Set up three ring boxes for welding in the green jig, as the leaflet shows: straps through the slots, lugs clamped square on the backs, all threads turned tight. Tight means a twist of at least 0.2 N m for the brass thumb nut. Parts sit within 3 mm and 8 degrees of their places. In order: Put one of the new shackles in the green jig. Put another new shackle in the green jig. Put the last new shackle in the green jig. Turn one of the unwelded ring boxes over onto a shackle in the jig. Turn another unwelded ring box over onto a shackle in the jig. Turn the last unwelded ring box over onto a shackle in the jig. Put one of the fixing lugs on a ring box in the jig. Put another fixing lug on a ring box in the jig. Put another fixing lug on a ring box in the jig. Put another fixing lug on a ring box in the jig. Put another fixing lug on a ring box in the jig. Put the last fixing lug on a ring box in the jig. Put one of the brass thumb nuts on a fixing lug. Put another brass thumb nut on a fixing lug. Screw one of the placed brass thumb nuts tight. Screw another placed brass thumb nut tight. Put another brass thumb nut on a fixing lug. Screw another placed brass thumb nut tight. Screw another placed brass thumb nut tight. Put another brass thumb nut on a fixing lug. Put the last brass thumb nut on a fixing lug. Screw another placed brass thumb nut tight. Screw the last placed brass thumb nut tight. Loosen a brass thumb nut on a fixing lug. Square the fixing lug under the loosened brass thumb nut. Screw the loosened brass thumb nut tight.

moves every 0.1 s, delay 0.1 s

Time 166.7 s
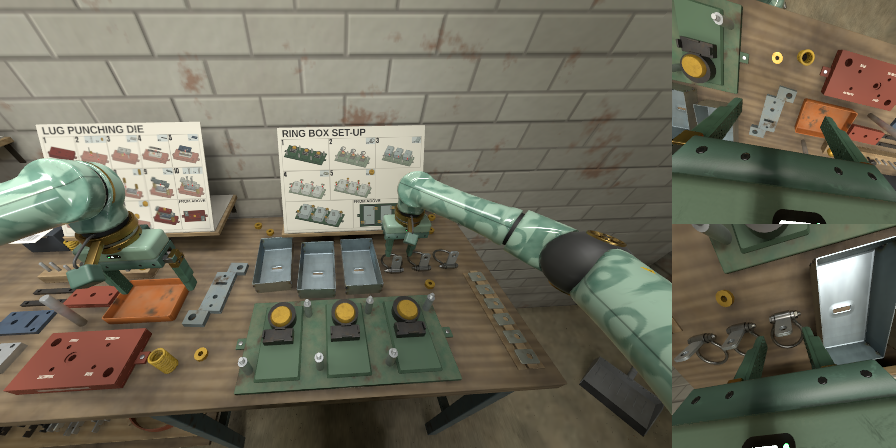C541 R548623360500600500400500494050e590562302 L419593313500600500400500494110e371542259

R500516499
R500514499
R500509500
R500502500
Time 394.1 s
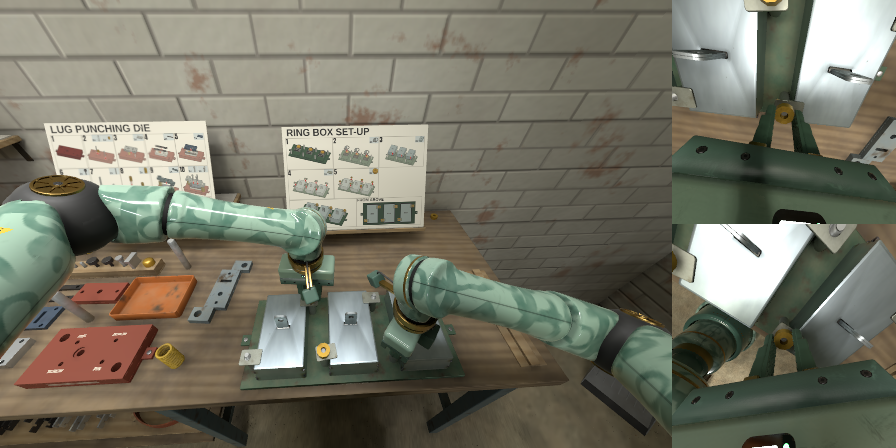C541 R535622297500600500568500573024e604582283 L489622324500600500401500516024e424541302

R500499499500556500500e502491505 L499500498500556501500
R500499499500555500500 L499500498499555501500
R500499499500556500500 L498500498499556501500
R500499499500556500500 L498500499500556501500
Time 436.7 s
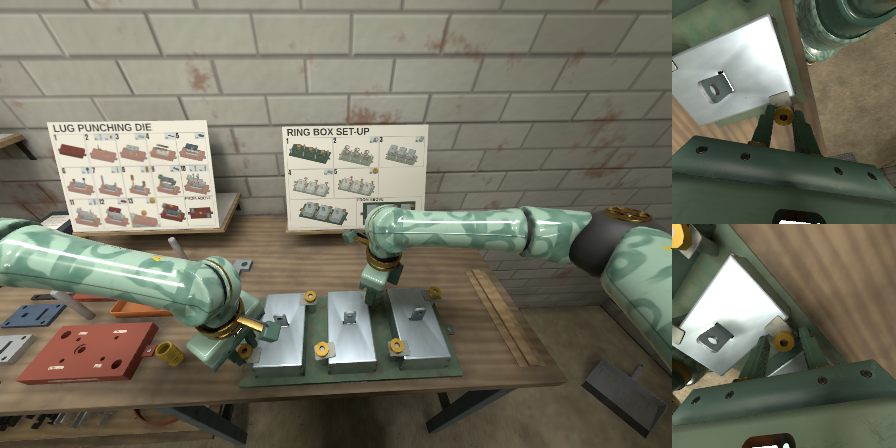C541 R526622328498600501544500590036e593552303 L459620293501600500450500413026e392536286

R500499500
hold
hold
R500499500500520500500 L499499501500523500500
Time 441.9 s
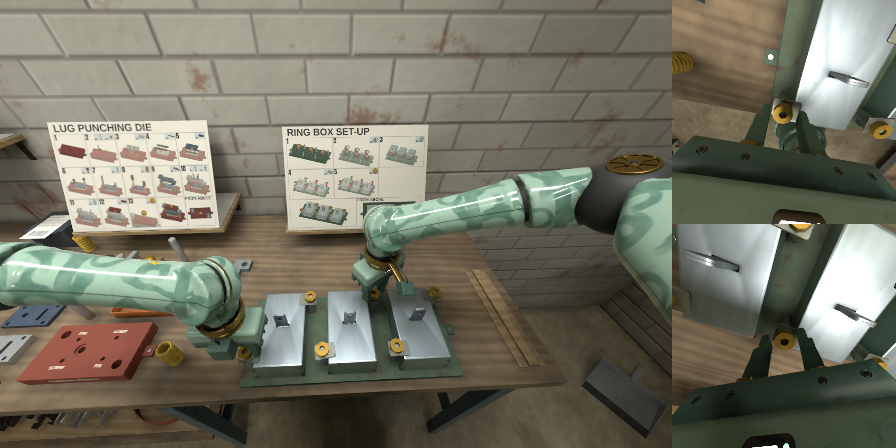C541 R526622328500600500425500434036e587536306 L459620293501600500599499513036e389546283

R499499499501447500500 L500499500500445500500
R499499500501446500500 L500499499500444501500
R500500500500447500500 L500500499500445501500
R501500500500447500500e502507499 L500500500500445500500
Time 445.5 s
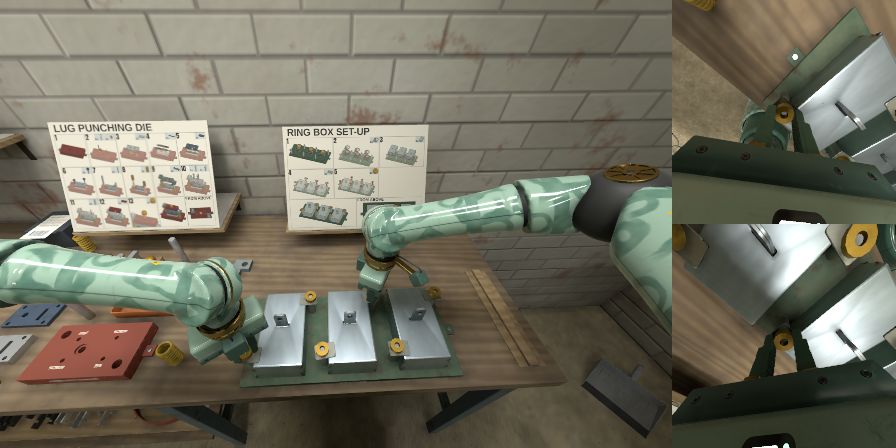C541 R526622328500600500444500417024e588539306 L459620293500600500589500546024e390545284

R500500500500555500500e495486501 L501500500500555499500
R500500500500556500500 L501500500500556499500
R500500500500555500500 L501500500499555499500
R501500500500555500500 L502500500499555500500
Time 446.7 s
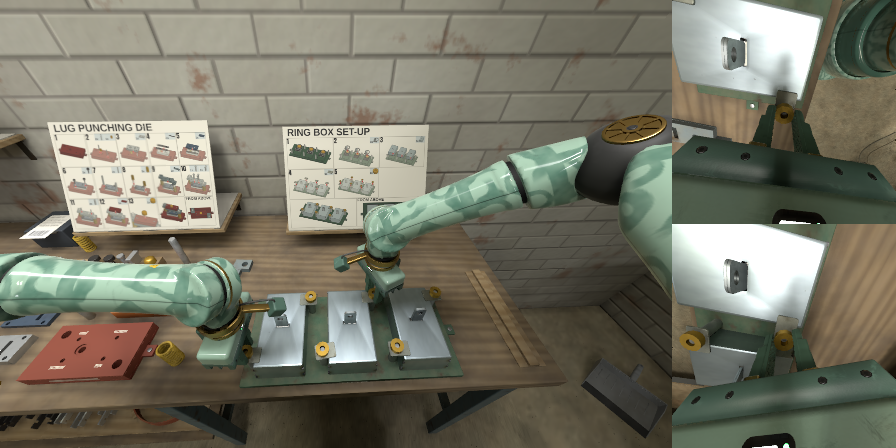C541 R526622328500600500454500589024e581526307 L458620294500600501498501400024e389551282

R501500500501501500512 L502499499499500499512
R501499500500498500500 L502499499499497499500
R500499500500477500500 L501499499500477500500
R500499500500456500500 L499499499500456500500
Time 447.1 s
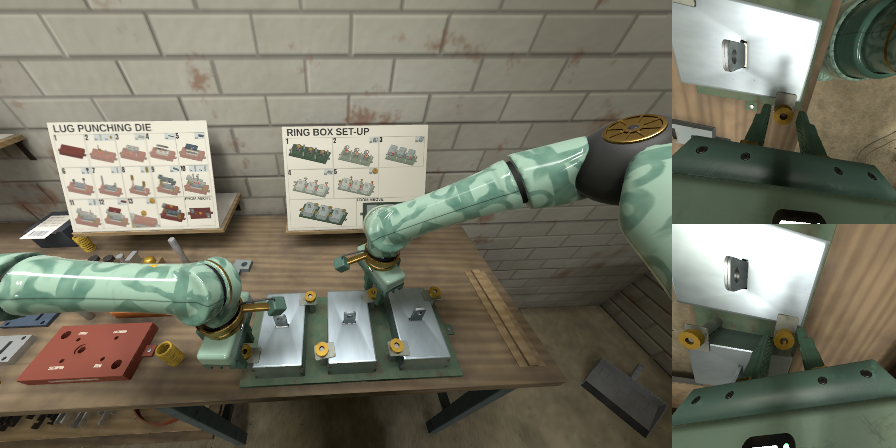C541 R526622328500600500449500586036e581525307 L459620293501600500504500400036e388551282

R500499499500447500500 L499499500500447500500
R500500499500445500500e505510500 L500500500500445500500
R500500499500445500500 L500500499500444500500
R500500500500445500500 L500499500500444500500
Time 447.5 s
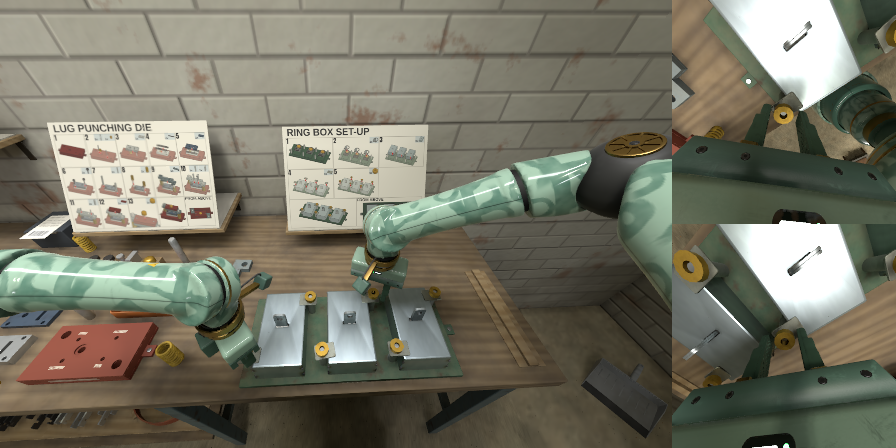C541 R526622328500600500403500524036e584530307 L458620293501600500574499433036e388549282

R500500500500444500500 L500499500500445501500
R500500500500444500500 L500500499500445501500
R500500499500445500500 L501500500500445500500
R499499499501445500500 L500499500500444500500
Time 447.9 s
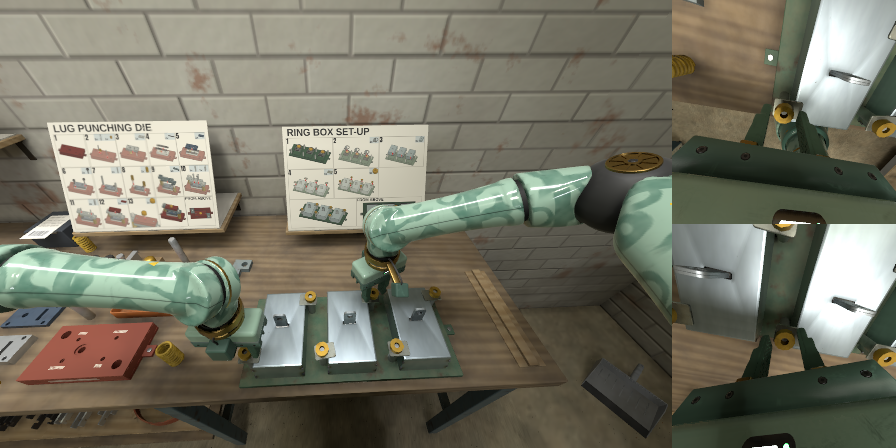C541 R526622328500600500417500444036e587535306 L458620293501600500600499509036e389547283

R500499500501444500500 L500499499500444501500
R500500500500444500500 L500500499500444501500
R500500500500444500500 L500500500500444500500
R500500500500445500500 L500500500500445500500
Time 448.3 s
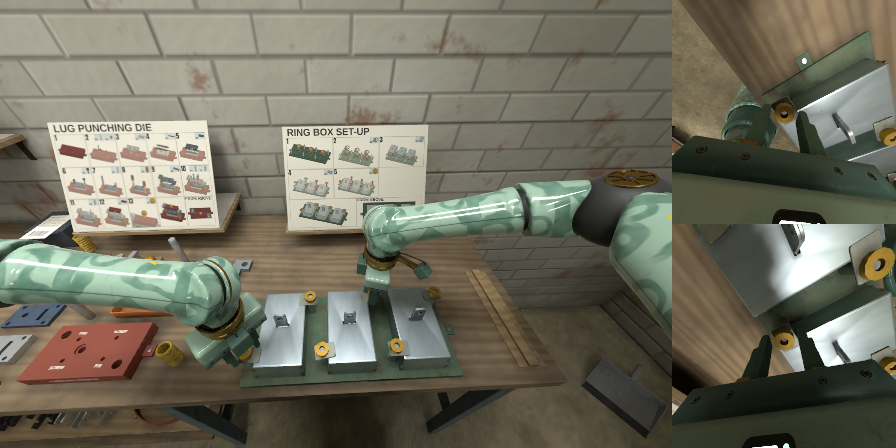C541 R526622328500600500487500401036e589541305 L458620293501600500559500581036e389545283

R500500499501445500500 L500499500500445500500
R500499499501445500500 L500499500500444500500
R500500499500444500500e501506499 L500500499500444501500
R500500500500444500500 L500500499500444501500
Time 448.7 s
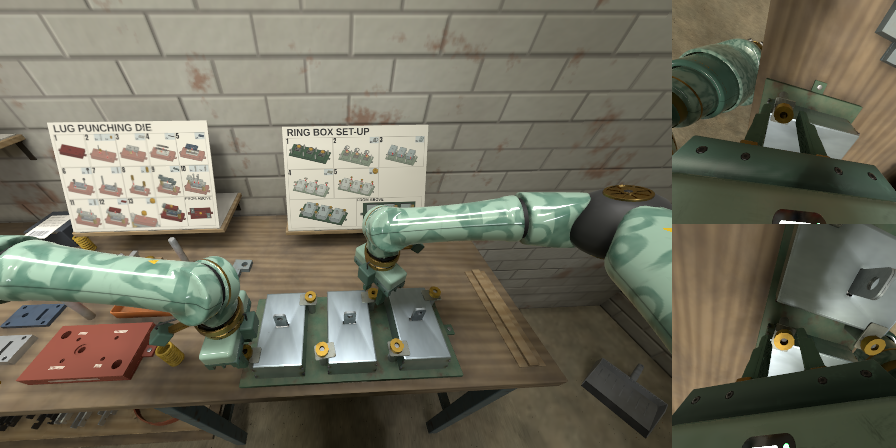C541 R526622328500600500564500423036e591545305 L458620293501600500480500598036e389543284

R500499500501445500500 L500499500500445500500
R500499500501445500500 L500499500500444500500
R500500499500444500500 L500500499500444500500
R500500500500445500500 L500500499500445500500
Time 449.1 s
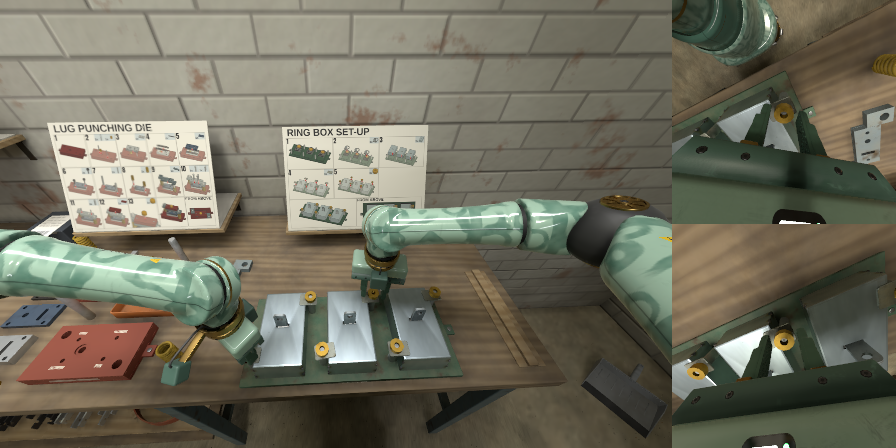C541 R526622328500600500600500496036e591549304 L458620293500600500414500551036e390541285

R500500500501444500500 L500499500500444500500
R500500499501444500500 L500499500500444500500
R500500499500445500500 L500500500500445500500
R500500500500448500464 L500500500501448500464
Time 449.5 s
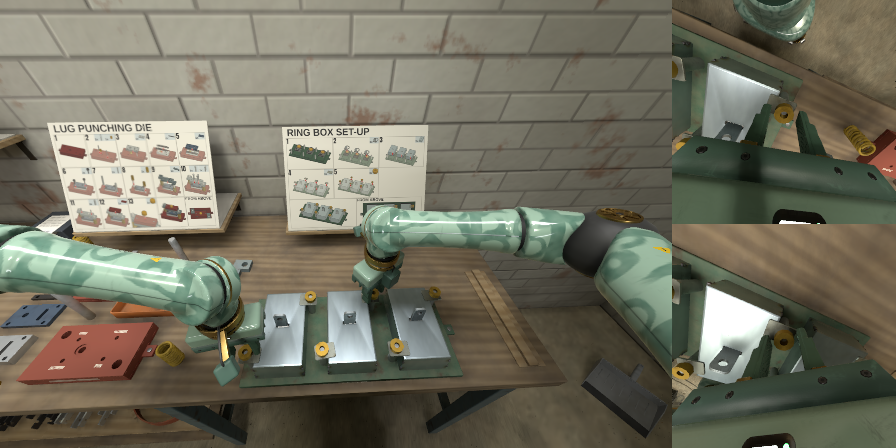C541 R526622328500600500570500572036e592553303 L458620293501600500405501470036e391539285

R500499500500467500500 L500499500501467500500
R500499500501491500500 L501499499500491500500
R500500500500520500500 L501499499500520500500
R500500500500544500500 L501499499500544500500
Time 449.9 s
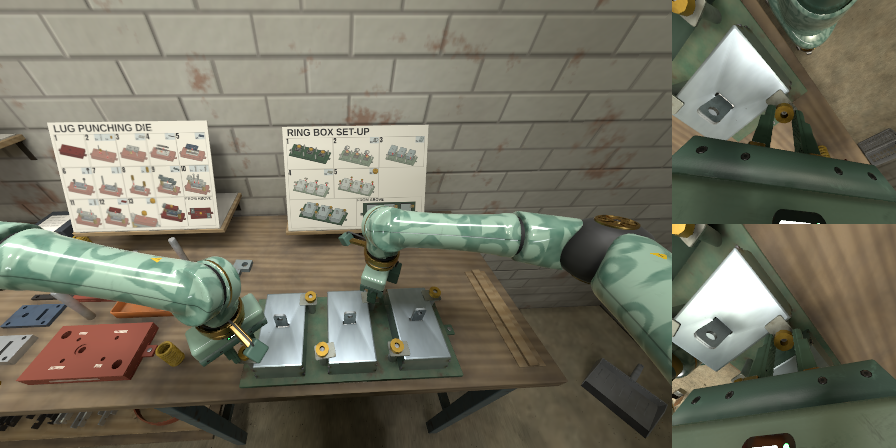C541 R526622328500600500541500591026e592555302 L458620293500600500420500439025e392538286

R500500500500554500500 L501499499499555500500
R500500500500556500500e499488503 L501499499499557500500
R500500500500556500500 L500499499500557500500
R500500500500556500500 L500500499500557500500
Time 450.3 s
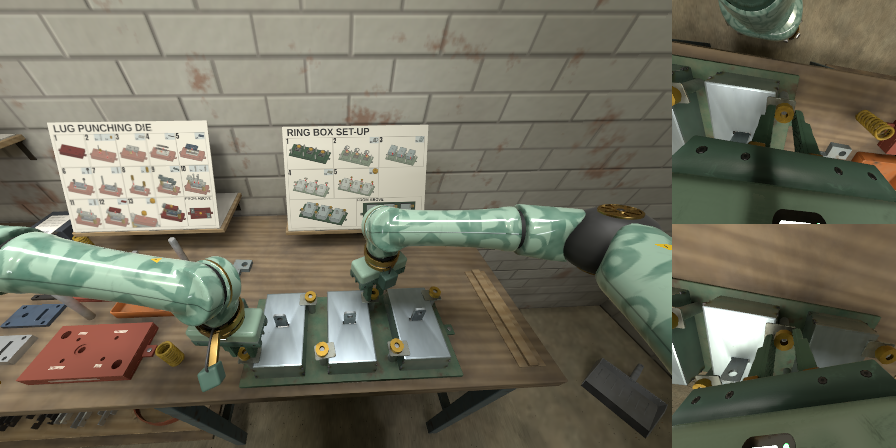C541 R526622328500600500594500534026e592552303 L458620294501600500401500514025e391539285

R500500499500555500500 L500500499499556500500
R500500499500556500500 L500500499499557500500
R500500499500555500500 L500500499500556500500
R500500500500556500500 L500500499500556500500
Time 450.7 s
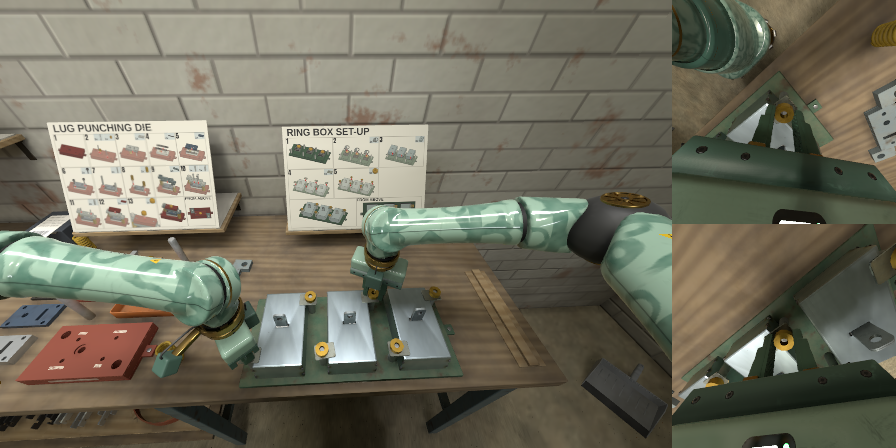C541 R526622328500600500588500453026e591548304 L459620293501600500445500583025e390541284

R500500500500556500500 L500500499500556500500
R500500500500556500500 L500500499500555500500
R500500500500556500500e497488502 L500500499500556500500
R500500500500555501500 L500500499499555500500
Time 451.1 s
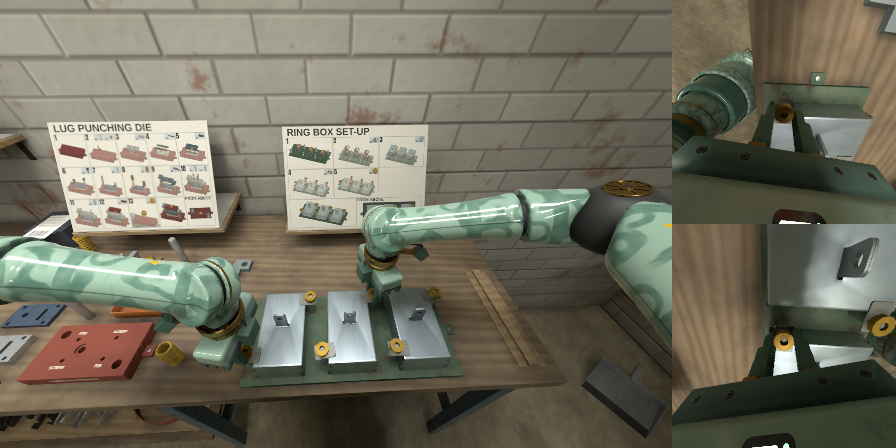C541 R526622328500600500524500403026e590544305 L459620293501600500525499597025e390543284

R500500500500556500500 L500500499499556500500e500501500
R500500500500555500500 L500500500500555500500
R500500500500556500500 L500500500500556500500
R500500500500556500500 L500500500500556500500
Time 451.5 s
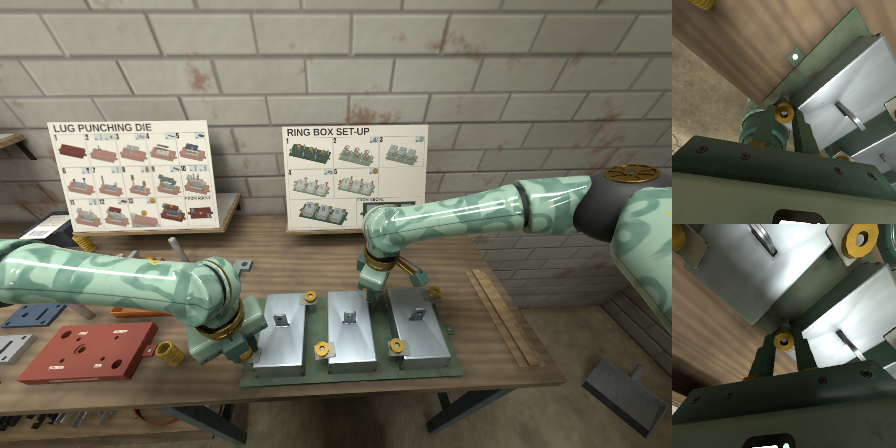C541 R526622328500600500444500417026e588539306 L459620293501600500589499546025e389545284

R500500500500555501500 L500500500500555500500
R500500500500555500500 L500500500500555500500
R500500500500555500500e493485501 L500500500500556500500
R500500501500556500500 L501500500500557500500
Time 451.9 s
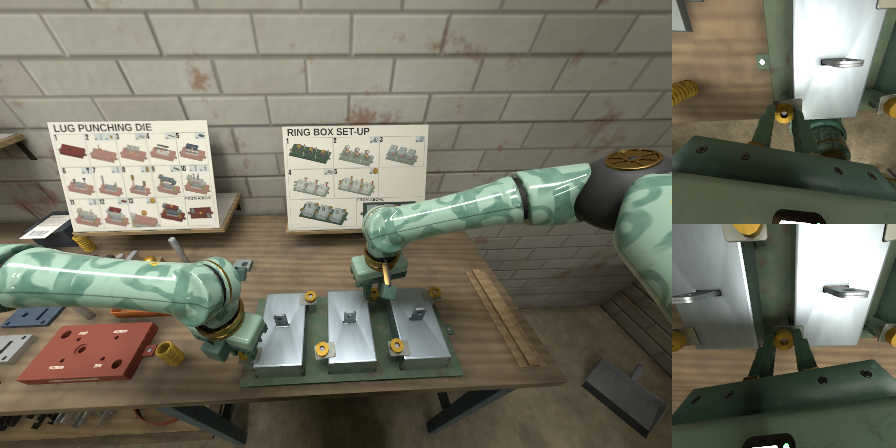C541 R526622328500600500401500486026e586535306 L458620293500600500594500466025e389547283

R501500501500556500500 L501500500500556499500
R501500501500556500500 L501500499500556499500
R501500500500556500500 L501500499500555500500
R501500500501552500500 L501500499499551500500
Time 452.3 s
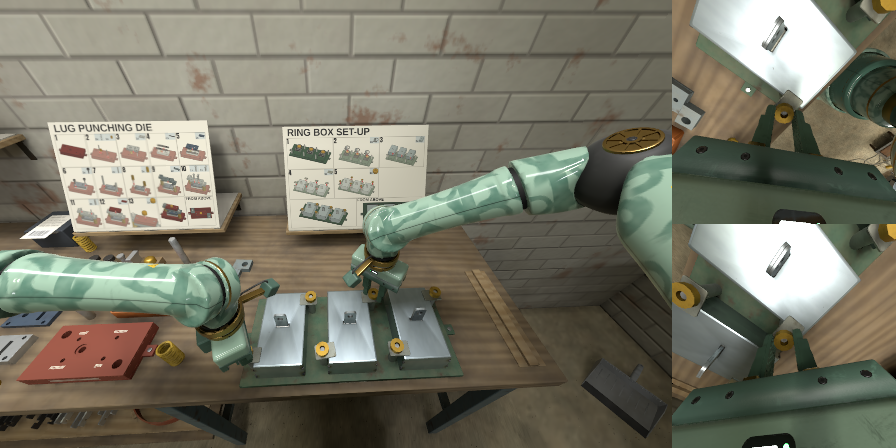C541 R526622328500600500424500565026e583529307 L458620294501600501536500407025e388549282

R501500500501532500500 L501500499499532500500
hold
L501500499499502500500
hold
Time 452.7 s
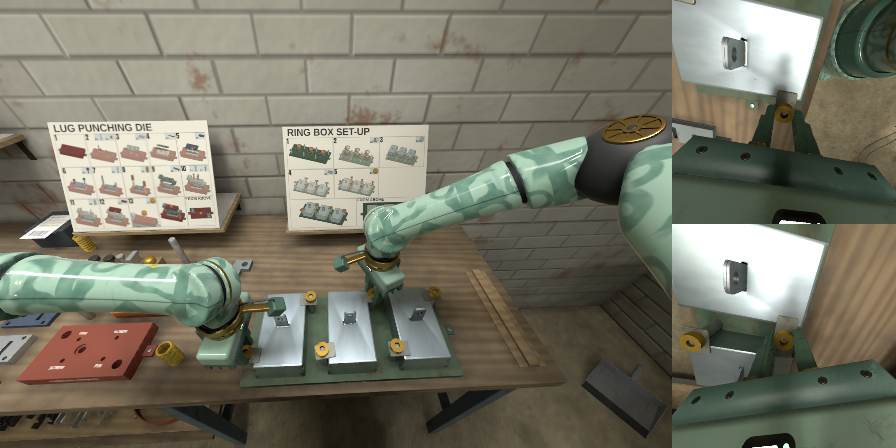C541 R526622328500600500454500589026e581525307 L458620294500600500498500400025e388550282

hold
R501500500500501500511 L501500499500500500511
R501500500500498500500 L501500499500497500500
R501500500501478500500 L501500499499478500500
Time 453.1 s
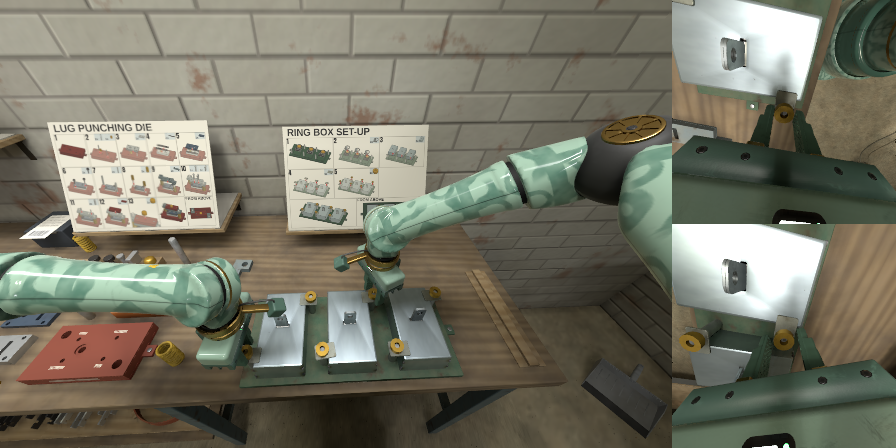C541 R526623328500600500455500589037e581526307 L458621293500600501498501400036e388550282

R500499500501456500500 L500499499500456500500
R499499500500446500500 L500499500500446500500
R500500499500444500500 L500500500500444500500
R500500499500445500500 L500500500500445500500
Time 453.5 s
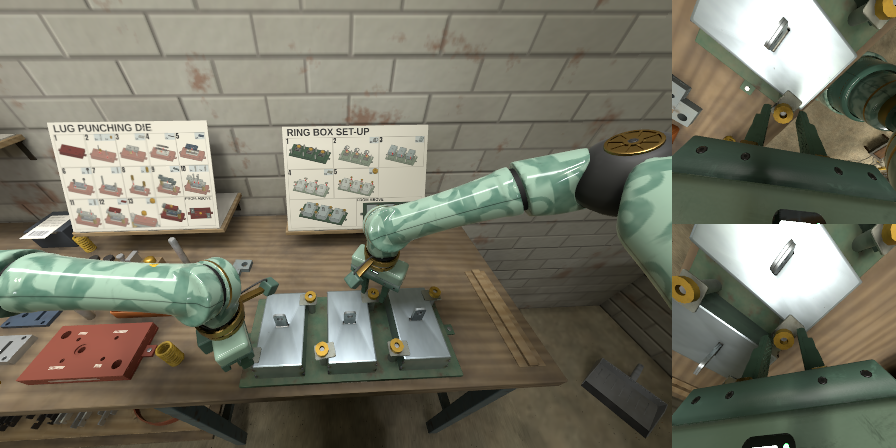C541 R526622328500600500410500544037e583529307 L458620293501600500558499419036e388549282

R500500500500444500500 L500499500501444500500
R500500500500444500500 L500499499500444501500
R500500499500444500500 L500500499500444500500
R500500499501445500500 L500500500500445500500
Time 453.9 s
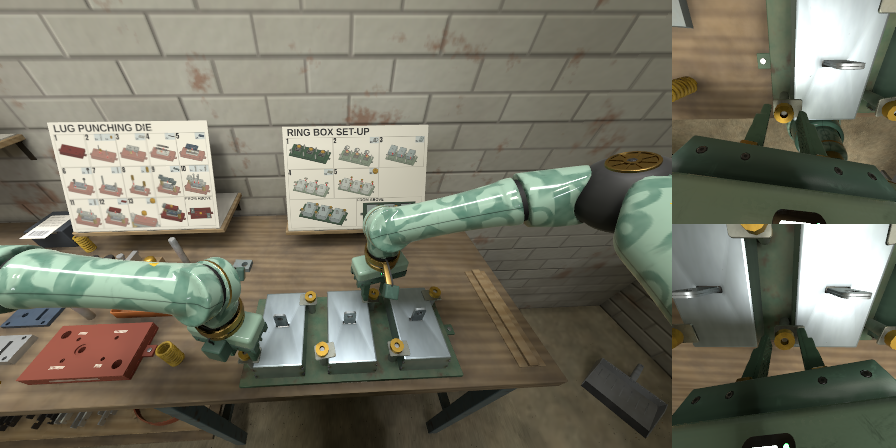C541 R526623328500600500407500462037e587535306 L459620293501600500599499489036e389547283

R500499500501445500500 L500500500500445500500
R500499500500445500500 L501499500500445501500
R500500500500444499500e501507500 L500499500500444501500
R500500499500444500500 L500500499500444500500
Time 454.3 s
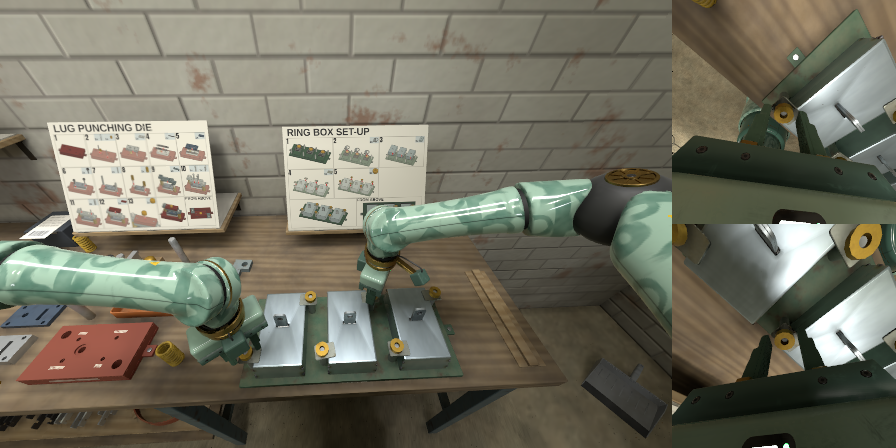C541 R526622328500600500466500406037e589540306 L459620294501600500575500566036e389545283

R499499499500445500500 L500500499500445500500
R500500499501445500500 L500499500500444500500
R500500500501445500500 L500499500500444500500
R500500500500445500500 L500500499500445500500
